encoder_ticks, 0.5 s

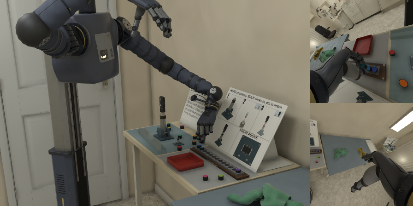R joints 115 67 -72 118 -91 98 -130, 449 -285 604, 0 0 -100, 100 0 0, 96, tips 15 -12 123, 21 106 124, 4 106 125, -13 107 122, -28 104 102. L joints 32 47 -54 74 99 -66 -93, 452 261 70, -1 -3 -100, 12 99 -4, 11, tips 16 -37 123, 24 -64 125, 5 -61 124, -10 -42 56, -22 -42 51. Torso joints 921. Base. Camera 944 -1421 705, -38 89 -25, 92 39 -4
3353,2812,1226,3391,1009,3162,569,96,15,-12,123,21,106,124,4,106,125,-13,107,122,-28,104,102,2410,2581,1438,2890,3178,1292,995,11,16,-37,123,24,-64,125,5,-61,124,-10,-42,56,-22,-42,51,921,0,0,2048

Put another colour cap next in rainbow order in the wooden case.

3353,2812,1226,3388,1011,3162,567,96,15,-12,123,21,106,124,4,106,125,-13,107,122,-28,104,102,2431,2517,1418,2804,3167,1300,958,0,18,-61,112,21,-48,119,5,-50,119,-11,-42,56,-21,-41,51,920,0,0,2048
